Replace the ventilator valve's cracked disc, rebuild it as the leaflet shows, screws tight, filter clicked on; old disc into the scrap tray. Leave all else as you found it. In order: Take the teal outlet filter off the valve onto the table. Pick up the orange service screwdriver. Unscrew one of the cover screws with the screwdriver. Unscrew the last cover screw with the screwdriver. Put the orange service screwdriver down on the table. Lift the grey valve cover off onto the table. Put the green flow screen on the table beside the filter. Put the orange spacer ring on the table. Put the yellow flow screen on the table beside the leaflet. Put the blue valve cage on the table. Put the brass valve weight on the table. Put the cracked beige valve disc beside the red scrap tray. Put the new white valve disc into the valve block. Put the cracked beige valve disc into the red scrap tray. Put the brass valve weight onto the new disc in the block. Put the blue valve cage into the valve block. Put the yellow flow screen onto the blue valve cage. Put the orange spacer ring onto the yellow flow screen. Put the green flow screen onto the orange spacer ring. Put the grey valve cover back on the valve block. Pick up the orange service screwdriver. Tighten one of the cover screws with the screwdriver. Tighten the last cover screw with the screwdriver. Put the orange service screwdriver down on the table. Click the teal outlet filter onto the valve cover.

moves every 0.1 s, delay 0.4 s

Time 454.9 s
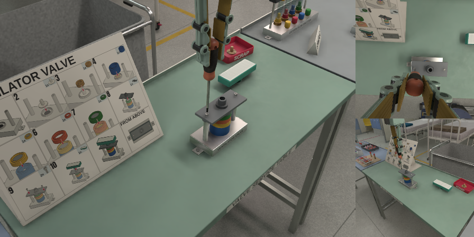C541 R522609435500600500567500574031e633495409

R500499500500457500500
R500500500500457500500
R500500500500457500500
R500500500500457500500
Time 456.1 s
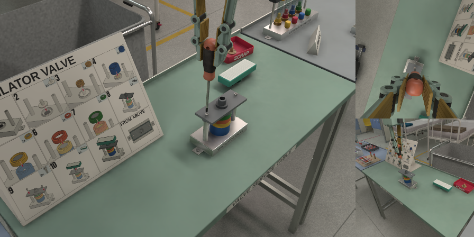C541 R522609435500600500409500542031e633495409

R500500500500457500500
R500500500500458500500
R500503500500471500500
R500507500
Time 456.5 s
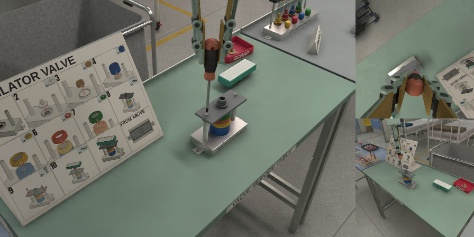C541 R522609435500600500402500482031e633495409

R500507500500511501500
R501504500501530500500
R501503499501541500500
R499503500500544500500
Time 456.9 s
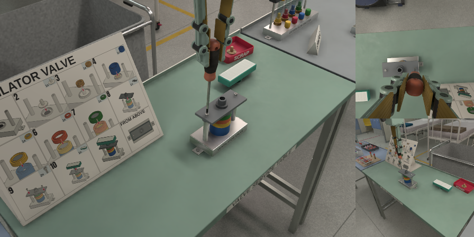C541 R522610435500600500417500444031e633495409

R500503500500544500500
R500503500500544500500
R499503499500544500500
R499503500500544500500
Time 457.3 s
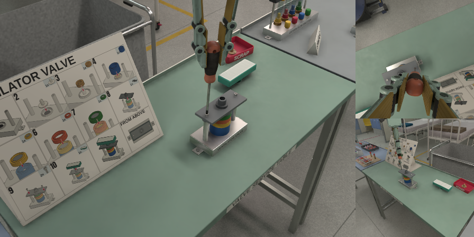C541 R522610435500600500400500490031e633494409

R499503500500544500500
R499503500500544500500
R499503500500545500500
R499503500500544500500
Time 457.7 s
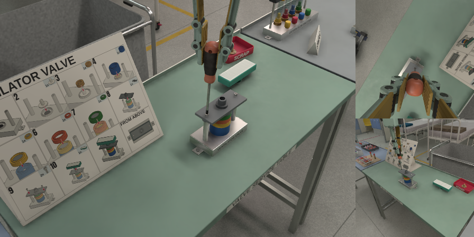C541 R522610435500600500413500550031e633494409

R499503500500544500500
R499503500500544500500
R499503500500545500500
R499503500500544500500
